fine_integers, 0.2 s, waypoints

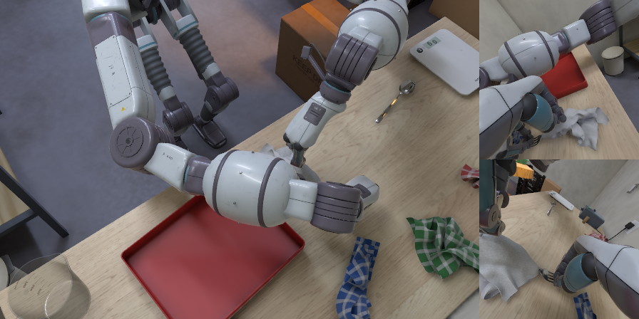R 899 -34 872, 1 1 -100, -4 100 1, 0, tips 20 49 153, 28 59 153, 7 53 147. L 735 -62 951, 0 0 -100, -31 95 0, 0, tips 16 -61 148, 30 -53 151, 4 -67 156. Base. Camera 1069 -467 1790, -41 29 -87, 58 82 0
89905,-3382,87224,-587,31273,112,0,2041,4856,15347,2759,5933,15250,671,5342,14736,73499,-6160,95127,5006,-31009,-56,0,1552,-6149,14809,2977,-5278,15133,384,-6735,15642,0,0,0

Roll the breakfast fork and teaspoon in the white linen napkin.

90573,-3647,84329,-581,31398,16,0,2596,8390,13747,2904,4280,14463,657,5546,14968,73489,-6401,94894,4823,-30983,-22,54,2420,-8059,13900,2791,-3849,14375,672,-5128,14817,0,-2,3
